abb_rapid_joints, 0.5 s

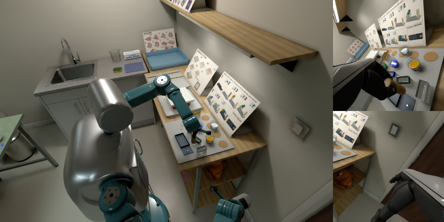R joints 104 73 -109 114 69 -42 55, 495 -292 1026, -1 28 -96, 100 2 0, 71, tips 15 -12 123, 16 105 124, 6 43 74. L joints 110 11 -107 98 83 -105 147, 468 96 1060, 0 0 -100, -44 -90 0, 19, tips 15 -29 124, 20 -64 125, 3 -63 125. Torso joints 356. Base. Camera 183 -503 1832, 16 73 -66, 96 -26 -6
T_ROB_R: MoveAbsJ [104.1,73.0,-109.4,114.3,69.2,-42.3,54.7], vmax, fine, tool0;
T_ROB_R: g_MoveTo 71.2;
T_ROB_R: Set_thumb [15.4,-11.9,123.1];
T_ROB_R: Set_index [15.8,105.3,123.9];
T_ROB_R: Set_middle [5.9,43.3,74.2];
T_ROB_L: MoveAbsJ [110.1,11.2,-107.4,97.9,82.8,-105.4,147.0], vmax, fine, tool0;
T_ROB_L: g_MoveTo 18.9;
T_ROB_L: Set_thumb [15.3,-29.4,124.1];
T_ROB_L: Set_index [19.7,-63.6,125.1];
T_ROB_L: Set_middle [3.1,-63.1,125.0];
Set_torso [356.0];
Set_base [0.0,0.0,0.0];

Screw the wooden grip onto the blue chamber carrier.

T_ROB_R: MoveAbsJ [104.4,73.2,-109.3,114.5,69.5,-42.6,54.6], vmax, fine, tool0;
T_ROB_R: g_MoveTo 70.7;
T_ROB_R: Set_thumb [15.2,-11.9,123.3];
T_ROB_R: Set_index [15.5,104.7,124.0];
T_ROB_R: Set_middle [5.9,43.3,74.1];
T_ROB_L: MoveAbsJ [112.4,6.8,-112.9,100.1,93.6,-102.8,162.8], vmax, fine, tool0;
T_ROB_L: g_MoveTo 4.5;
T_ROB_L: Set_thumb [17.3,-59.4,112.1];
T_ROB_L: Set_index [19.6,-43.4,117.2];
T_ROB_L: Set_middle [4.5,-53.1,120.9];
Set_torso [353.6];
Set_base [0.1,0.1,0.0];
